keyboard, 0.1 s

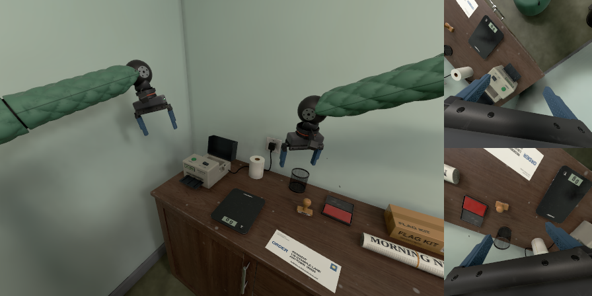R 283 370 589, 1 99 12, -100 2 -8, 110. L -243 275 682, 23 97 -6, -97 22 -2, 110. Camera 628, 0 47 89, 100 0 0

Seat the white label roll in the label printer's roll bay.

R> a8 w21 i2 e2 L> d5 r4 w5 k1 e3 l3
